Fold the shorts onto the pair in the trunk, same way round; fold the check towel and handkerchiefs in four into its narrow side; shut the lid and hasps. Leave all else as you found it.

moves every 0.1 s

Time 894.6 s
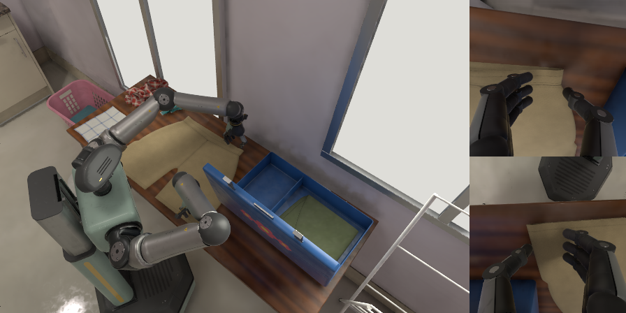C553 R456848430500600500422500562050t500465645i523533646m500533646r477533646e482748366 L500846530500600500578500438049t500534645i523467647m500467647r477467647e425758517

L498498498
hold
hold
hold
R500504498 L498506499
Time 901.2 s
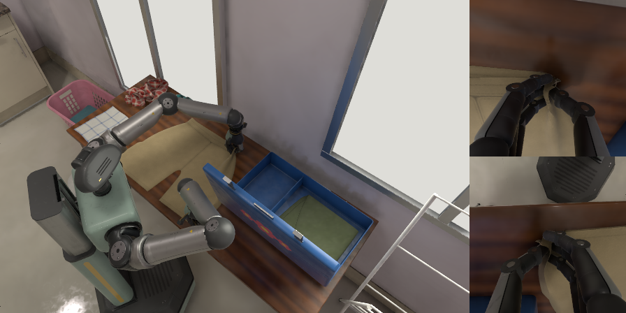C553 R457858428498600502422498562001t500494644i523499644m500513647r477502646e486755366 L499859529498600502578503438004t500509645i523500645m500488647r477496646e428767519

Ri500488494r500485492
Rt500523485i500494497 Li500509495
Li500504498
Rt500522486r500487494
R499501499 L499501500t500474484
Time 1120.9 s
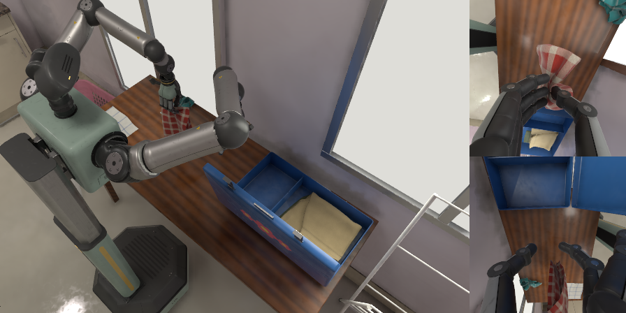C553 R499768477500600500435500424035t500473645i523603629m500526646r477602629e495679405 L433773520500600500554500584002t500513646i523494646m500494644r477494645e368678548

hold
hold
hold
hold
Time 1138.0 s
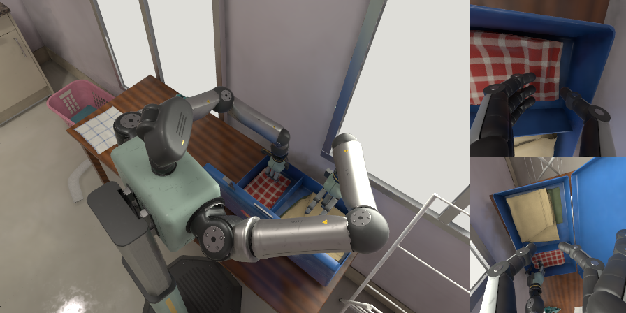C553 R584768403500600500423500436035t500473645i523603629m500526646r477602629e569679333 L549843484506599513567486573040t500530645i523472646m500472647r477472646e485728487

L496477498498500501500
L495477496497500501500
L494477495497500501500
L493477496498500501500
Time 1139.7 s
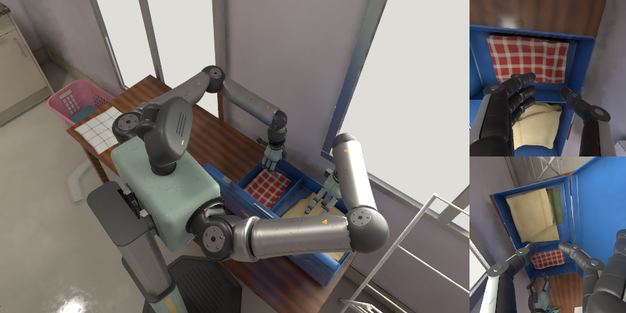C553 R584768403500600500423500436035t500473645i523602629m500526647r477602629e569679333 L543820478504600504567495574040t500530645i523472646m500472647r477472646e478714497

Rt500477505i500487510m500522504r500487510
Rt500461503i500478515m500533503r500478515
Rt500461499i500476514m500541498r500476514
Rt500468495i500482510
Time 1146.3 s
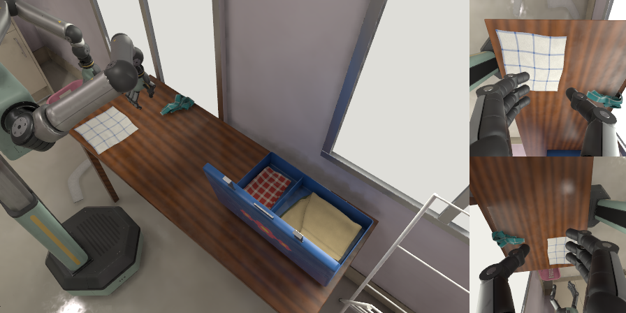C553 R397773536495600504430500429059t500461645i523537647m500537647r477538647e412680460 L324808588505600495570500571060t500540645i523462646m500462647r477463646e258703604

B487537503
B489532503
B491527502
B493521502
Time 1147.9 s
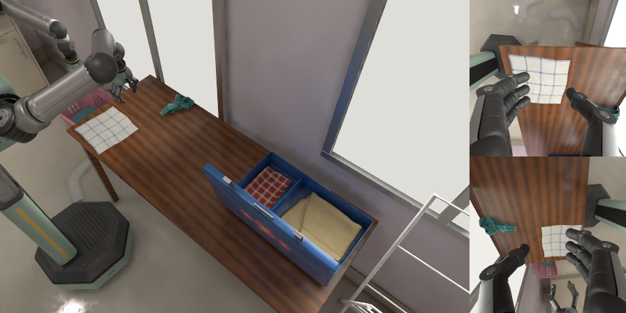C553 R378775545495600504430500428059t500461645i523537647m500537647r477538647e393681471 L306809596505600495570500572060t500540645i523462646m500462647r477463646e238703613

R486515502 L500510496
R482520503499501499500 L499513495
R479525503 L499515495500500501500
R476530504 L499517495501500501500
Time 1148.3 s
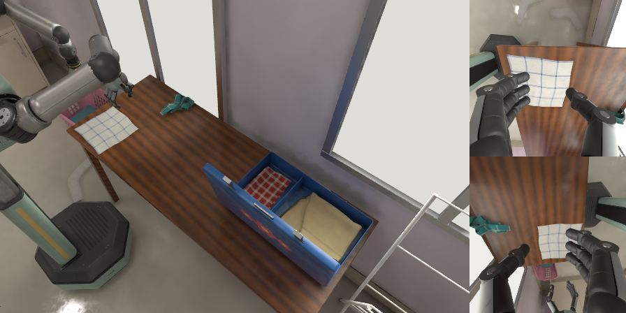C553 R369785547496600503430500429059t500461645i523537647m500537647r477538647e393685478 L306816594504600496570500572060t500540645i523462646m500462647r477463646e240706613

R475533505500501500500 L500519493
R475535504 L500520493
R476535504e493519524 L499520493500499501500
R477537503499501499500 L499521493
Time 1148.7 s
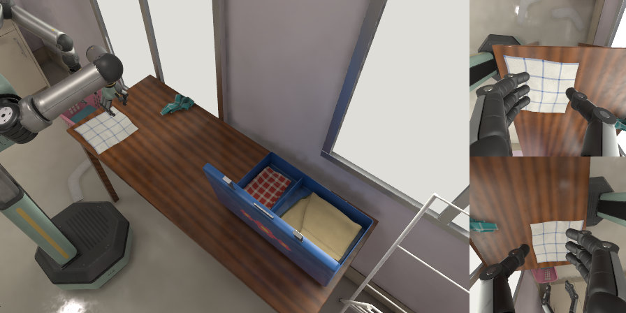C553 R359801550496600502429499430059t500460645i523537647m500537647r477538647e391694488 L306825592503600496569501572060t500540645i523462646m500462647r477463646e244712613

R478537503 L500521493
R480537503 L500520494501500500500
R481538503 L500520492501500501500e514511498
R483537502500501499500 L500520492
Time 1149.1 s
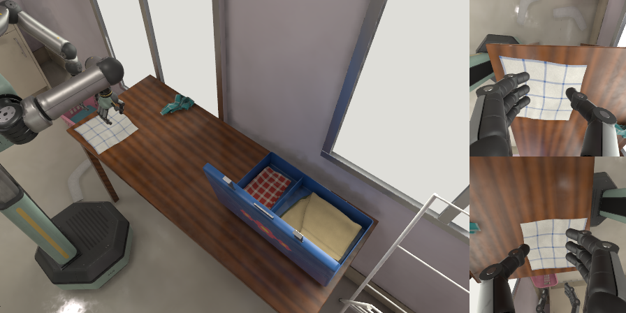C553 R350819551497600501428499430059t500460645i523537647m500537647r477538647e387705498 L306835589502600497569501572060t500540645i523462646m500462647r477463646e249717613

R483537501 L500520493
R484538501e487527518 L500520494501500500500e507518498
R485539501500500500500 L499520494e504524497
R488535501 L500518494
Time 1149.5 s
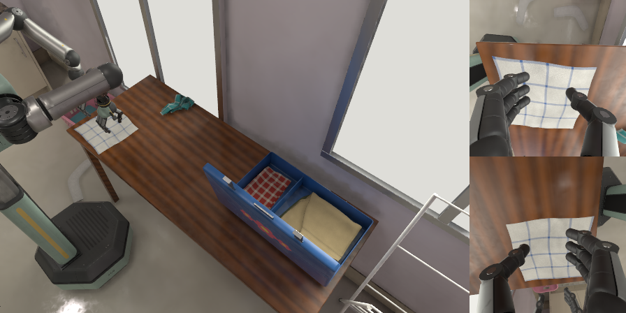C553 R344836553498600500428499431059t500460645i523537647m500537647r477538647e382717505 L306844587501600497569501572060t500540645i523462646m500462647r477463646e251725612

R490532500 L499516494500499501500
R493526499 L500513495
R494521499 L501510495
R496516499 L500507496
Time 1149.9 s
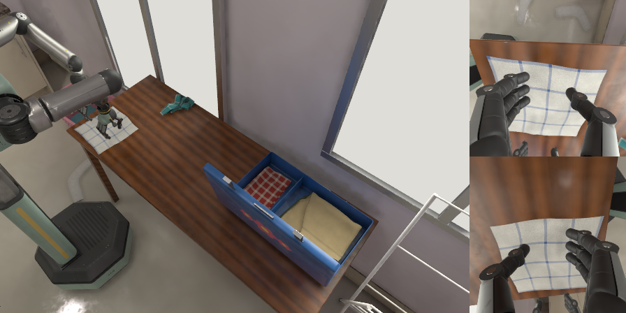C553 R341847553498600501428499431059t500460645i523537647m500537647r477538647e378727508 L306849585501600497569502573060t500540645i523462646m500462647r477463646e253730611

R497511499e498514499 L499505497
R499505500
hold
R500499499
hold
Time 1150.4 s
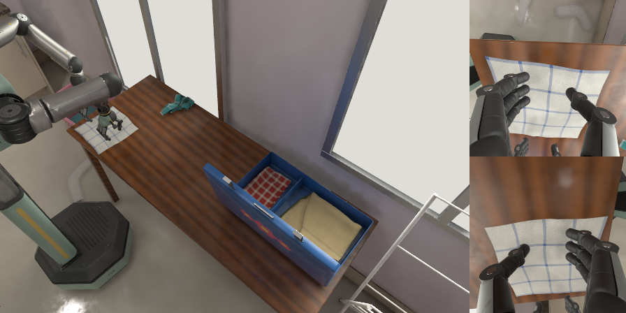C553 R340850553498600501428499431059t500460645i523537647m500537647r477538647e377731508 L306851585501600497569501573060t500540645i523462646m500462647r477463646e254731611

R500500499 L500500499
R500505499 L501506499
R501512498 L501512499501501500500
R501515498e497516499 L501514500
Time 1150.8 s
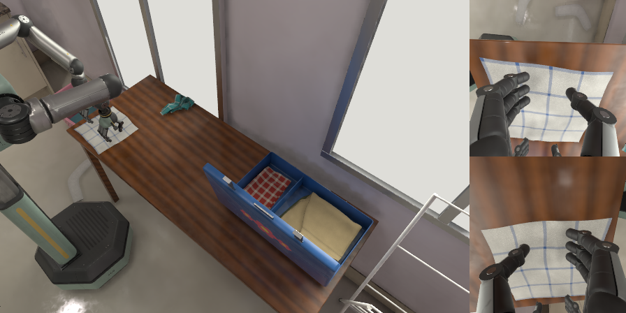C553 R340852553498600501428499431059t500460645i523537647m500537647r477538647e377733508 L306853585501600498569501572060t500540645i523462646m500462647r477463646e255733610

R501514499e498519497 L502513500
R501508499500501500500e499514497 L501507499
Re500505498
hold
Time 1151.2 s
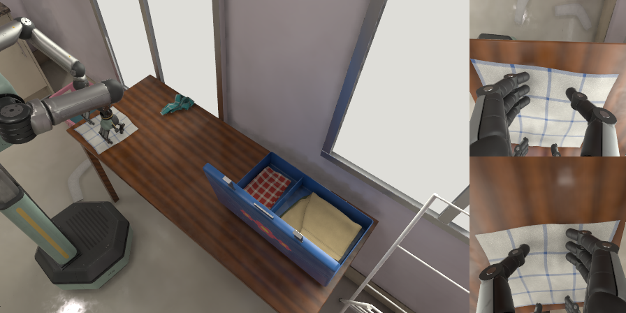C553 R341857553498600500427499432059t500460645i523537647m500537647r477538647e377738507 L307857585501600498569501572060t500540645i523462646m500462647r477463646e256735609

hold
L500500499
R500500499 L500501499
R500502499 L500502499
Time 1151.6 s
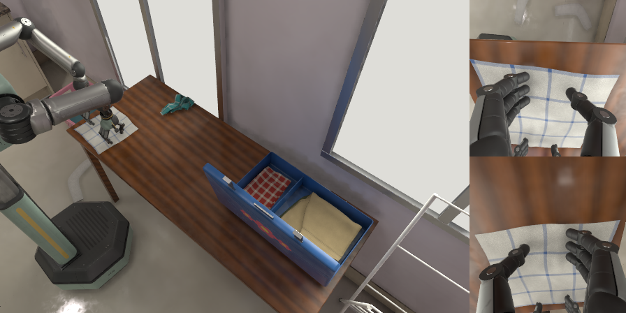C553 R341857553498600500427499432059t500460645i523537647m500537647r477538647e377738507 L307858585501600498569501572060t500540645i523462646m500462647r477463646e256735609

R500503499 L500502499
R500502499 L500502499
R499502498 L500502499
R499502498 L499502499
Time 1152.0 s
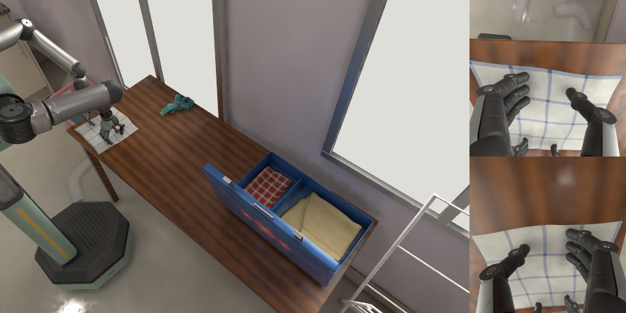C553 R341858553498600500427499432059t500460645i523537647m500537647r477538647e376739507 L307859585501600498569501572060t500540645i523462646m500462647r477463646e256736609

R500502499 L499502499
R500502499 L500502499
R500503499 L500503499
hold
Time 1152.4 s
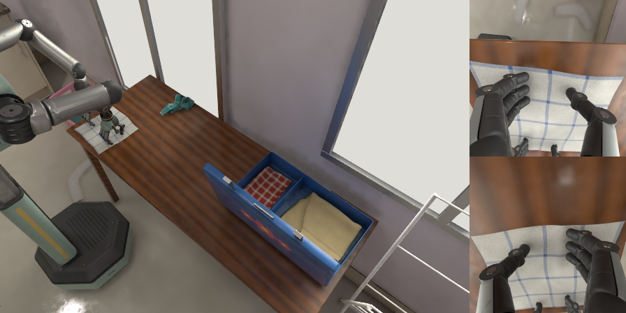C553 R341859553498600501427499432059t500461645i523538646m500537647r477538647e376739507 L307860585500600498569501572060t500540645i523462646m500462647r477463646e257737609

hold
Li500500501
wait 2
Rt500503500i500497500m500496500r500497500 Lt500497500i500503500m500504500r500503500
Rt500505500i500495500m500495500r500495500 Lt500495500i500505500m500505500r500505500
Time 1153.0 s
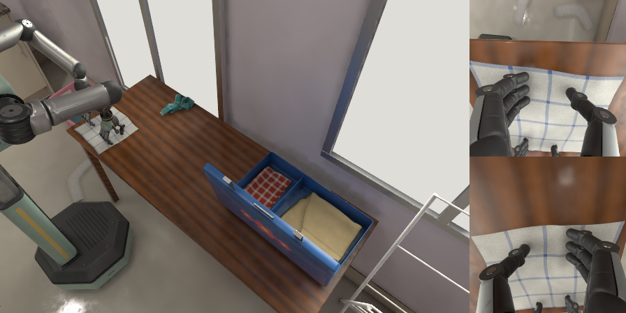C553 R341859553498600501427499432058t500461645i523538646m500537647r477538647e376739507 L307860585500600498569502572060t500539645i523462646m500462647r477463646e257737608

R500502498
Rt500505500i500495500m500495500r500495500 Lt500495500m500505500r500505500
Rt500505500i500495500m500495500r500495500 Lt500495500i500505501m500505500r500505500
Rt500505500i500495500m500495500r500495500 Lt500495500m500505500
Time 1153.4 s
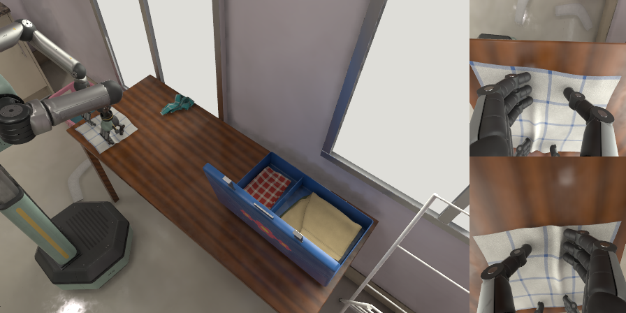C553 R341859553498600501427499432050t500464645i523533646m500532647r477532647e376739507 L307860585500600498569501572051t500535645i523465646m500466646r477469646e257737608

Rt500505500m500495500r500495500 L499501499t500495500m500505500r500504500
Rt500505500i500495500m500495500r500495500 Lt500495500i500505500m500505500r500504500
R499503498m500495500r500495500 L500502500t500495500i500505500m500505500r500504500
Rt500505500i500496500m500495500r500495500 Lt500495500m500505500r500504500
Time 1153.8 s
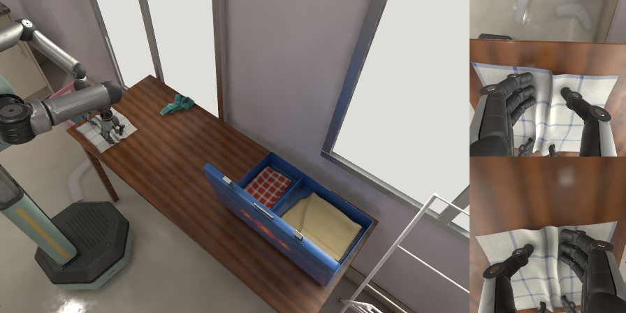C553 R341859553498600501427499432042t500468645i523529646m500527647r477526647e376739507 L307860585500600498569501572041t500530645i523468646m500472647r477473646e257737609

Ri500496500m500495500r500495500 Lt500495500i500504500m500505500r500504500
Rt500505500i500496500m500495500r500495500 L499503499500500500500t500495500i500504500m500505500r500504500
R500502498i500496500m500495500r500495500 Lt500495500m500505500r500504500
Rt500504500i500496500m500495500r500495500 L499502499t500495500i500504500m500505500r500504500
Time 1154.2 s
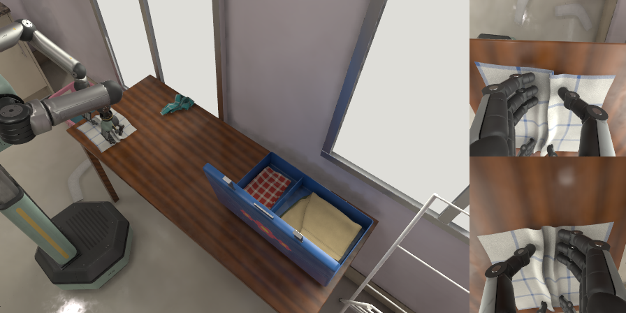C553 R341859553498600501427500432033t500471645i523524646m500522647r477521647e376739507 L307860585500600498569501572031t500526645i523472646m500477646r477478646e257737608

R500503498t500504500i500496500m500495500r500495500 Lt500495500m500505500r500504500
R499503497t500504500i500496500m500495500r500495500 Lt500496500i500504501m500505500r500504500
Rt500504500i500496500m500495500r500495500 Lt500496500m500505500r500504500
Rt500504500i500496500m500495500r500495500 Lt500496500i500503501m500505500r500504500
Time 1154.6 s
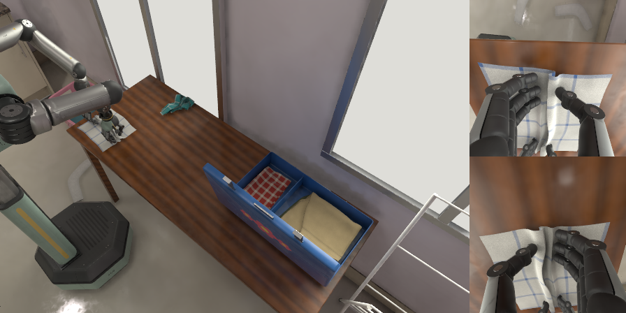C553 R341859553498600501427500432025t500474645i523520646m500517647r477515647e376739507 L307860585500600498569501572022t500521645i523476646m500482647r477482646e257737609

Rt500504501i500496501m500495500r500495500 L499503499t500496500i500504500m500505500r500504500
R500502498t500504501i500496501m500495500r500495500 Lt500496500m500505500r500504500
Rt500504500i500496500m500495500r500495500 Lt500496500i500504500m500505500r500504500
Rt500505500i500495500m500495500r500495500 L499502499t500496500m500505500r500504500
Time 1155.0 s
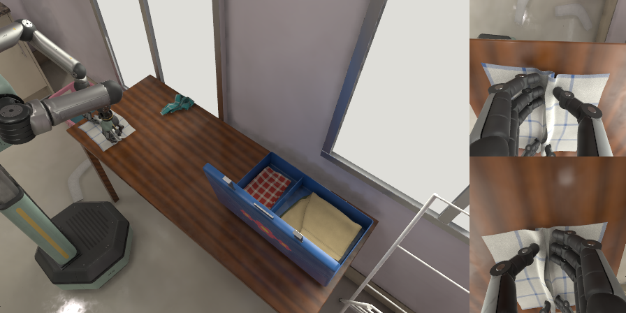C553 R341859553498600501427500432018t500477645i523516647m500512647r477511647e376739507 L307860585500600498569501572014t500517644i523479646m500486646r477486646e257737608

R499503497t500505500i500495500m500495500r500495500 Lt500496500i500503501m500505500r500504500
R499503497t500505500i500496500m500495500r500494500 Lt500496500i500503501m500505500r500504500
Rt500505500i500495500m500495500r500494500 Li500503500m500505500r500504500
Rt500505500i500495500m500494500r500494500 L499503499t500496500i500504500m500505500r500504500
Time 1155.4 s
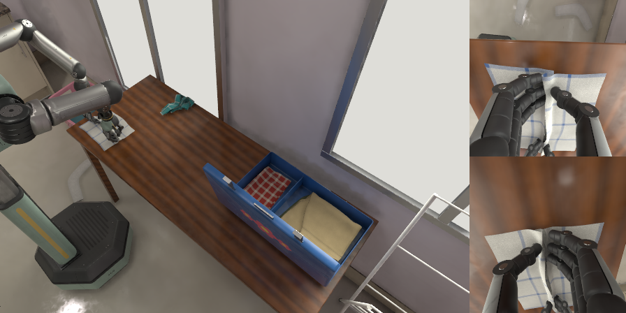C553 R341859553498600501427500432006t500482645i523510646m500506647r477504647e376739507 L307860585500600498569501572004t500513644i523484646m500491647r477491646e257737608

Lm500505500r500504500
Rt500504500i500496500m500495499 Lt500496500i500503501m500499500r500504500
Rt500504500i500496500 L499502499t500496500i500503501m500499500r500505500
Rt500499500i500496500m500497499 Lt500501500i500504501r500505500
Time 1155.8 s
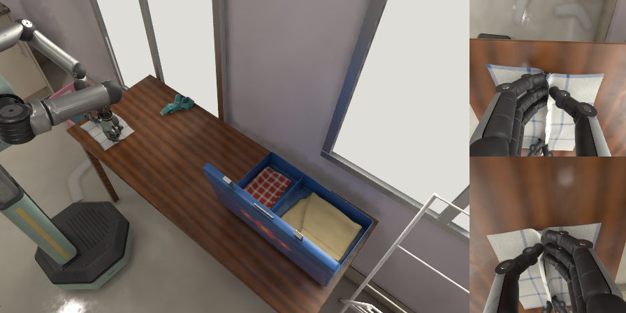C553 R341859553498600501427499432001t500485645i523505646m500503647r477501647e376739507 L307859585500600498569501572001t500511645i523487646m500493646r477495647e257737609

Rt500499500i500495500m500499499 Li500504500r500505500
R500502497t500503499i500499500m500497499r500498499 Lt500502500i500504500
R500502498t500509497i500498499m500495498r500495498 L499503499i500504500
Rt500515494i500496497m500492496r500493496
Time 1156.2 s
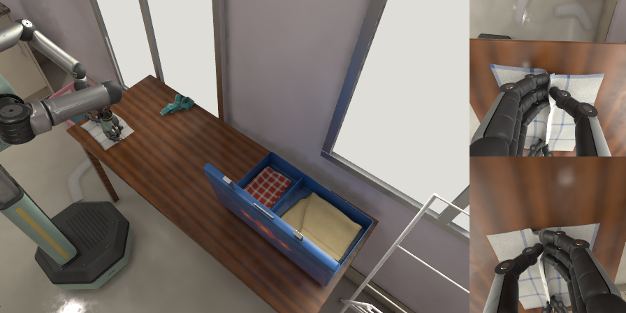C553 R341859553498600501427499432001t500484645i523502646m500503647r477500647e376739507 L307860585500600498569501572002t500512644i523492646m500492646r477499647e257737608

R500503498t500515494i500495497m500491496r500493496 Li500503501
L499502499i500503501
Ri500498499 Li500504501
Li500504500
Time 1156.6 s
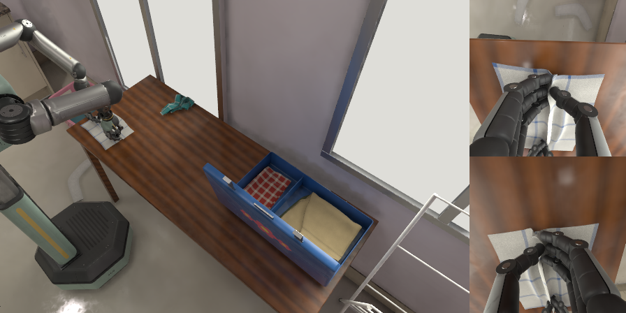C553 R341859554498600501427499432000t500486644i523498644m500504647r477496645e376739507 L307860585500600498569501572002t500512645i523496646m500493646r477499647e257737608

Lt500498500i500499500m500501500r500502499
L499503500t500493497i500501499m500504499r500505498
Lt500488495i500504498m500507498r500507497
R500502497 Lt500486494i500506497m500508497r500508496
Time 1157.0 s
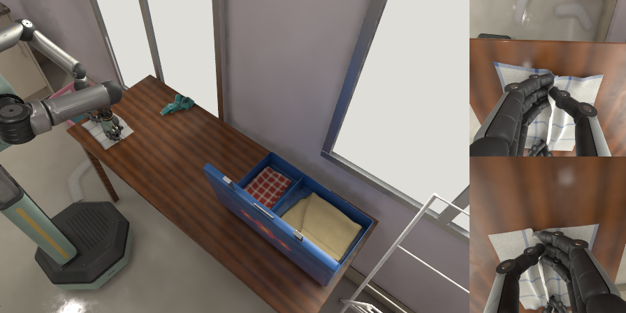C553 R341859554498600501427499432000t500486644i523497643m500504647r477496645e376739507 L307860585500600498569501572000t500511644i523498645m500493646r477501646e257737608

Lt500487494m500507497
R500503498 Lr500506497
Lm500508497
L498502499i500501500
hold
R500502497
L498503499
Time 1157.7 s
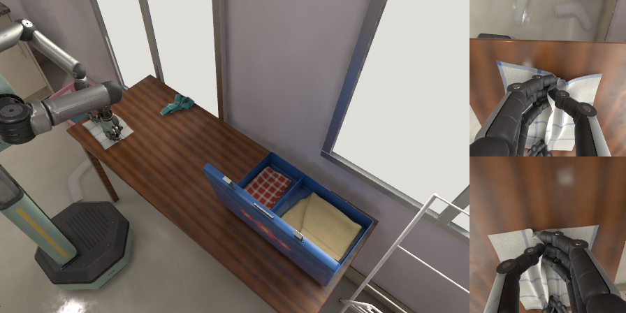C553 R341859553498600501427499431000t500487644i523497643m500504647r477495644e376739507 L307860585501600498569501572000t500510644i523503643m500493646r477502646e257737609

hold
R500503498
hold
Rt500513494
hold
hold
L498502499
hold
L498503499
R500502497
hold
hold
R501503498
L498502499
hold
L498503499
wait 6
R500502498
hold
hold
L498502499
hold
hold
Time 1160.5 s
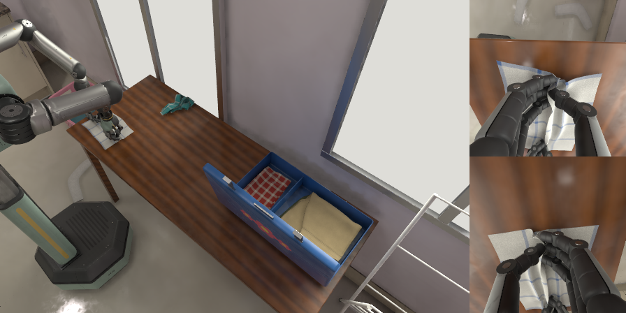C553 R341859553498600501427499431000t500487644i523497643m500504647r477495644e376739507 L307860585501600498569501572000t500510644i523503643m500493646r477502646e257737609

R501500497 L498499499
R501496497 L498496499
R500491498 L499492499
R500487499 L499487499
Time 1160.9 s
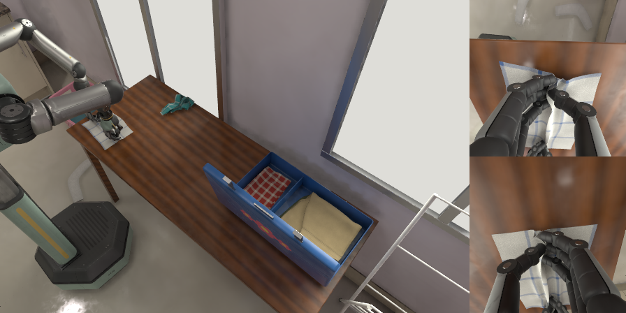C553 R341858553498600501427499431000t500488644i523497643m500505647r477495644e377738507 L307859585500600498569501572000t500509644i523503643m500492646r477503645e256736609

R500483499 L499482499
R501480498 L500479499500499500500
R501478498499499500500 L500477499
R501475499 L500475500
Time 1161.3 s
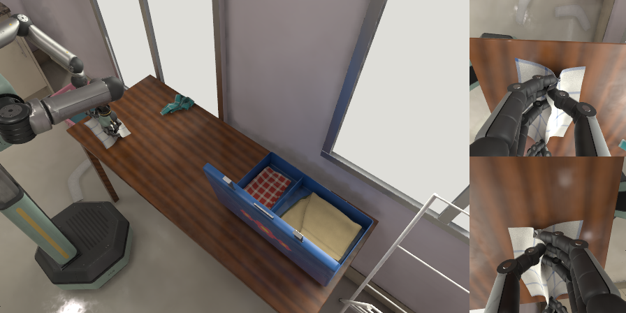C553 R341849553498600500428499431000t500488644i523497643m500505648r477495644e379733506 L307849585501600498569501573000t500509644i523503643m500492647r477503645e254731611

R502475498 L501475499
R503476497 L503475497
R506476496 L506475495
R509476494 L508476494
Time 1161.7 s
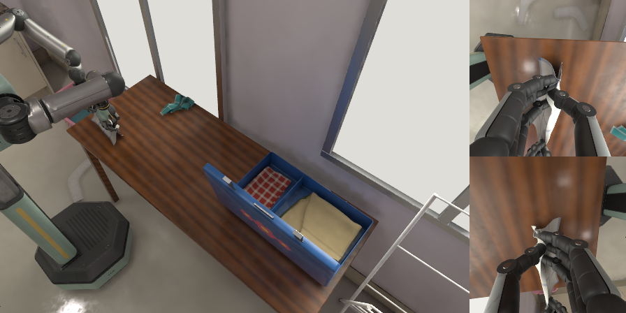C553 R342838553498600500428498431000t500488644i523497643m500505648r477495644e382726504 L309838584501600498569501573000t500509644i523503643m500492647r477503645e253725612

R511479493 L510479493e512487498
R510482494e508486492 L510482494
R510485494e506487494 L509485494
R508487495e505490495 L508487495
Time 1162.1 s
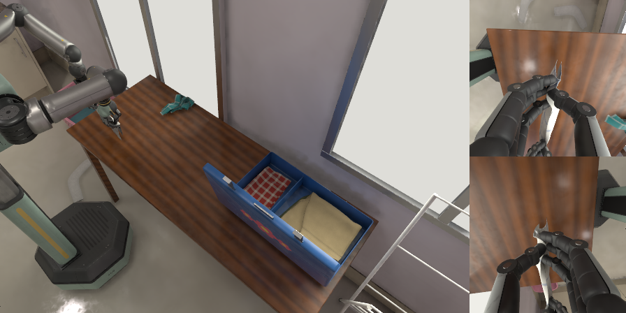C553 R346830551498600500428498431000t500488644i523497643m500505648r477495644e386719500 L313831582500600498568501573000t500509644i523503643m500492647r477503645e256719611

R506492495e504494496 L505491496
R505494497 L504493497
R502496497 L502496498
hold
